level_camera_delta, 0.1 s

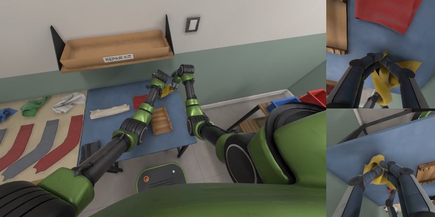R 72 709 632, -30 95 -6, 6 -5 -100, 0, tips 0 -3 146, 12 6 147, -12 4 147. L -41 713 574, 1 100 -1, -41 1 91, 0, tips 0 7 146, 12 -3 146, -12 -4 147. Base. Camera 1550, 0 85 52, 100 0 0

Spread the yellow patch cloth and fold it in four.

R500500500t500529481i500477487m500475486 L500499500500500500501t500470481i500521487m500525486 B500500500
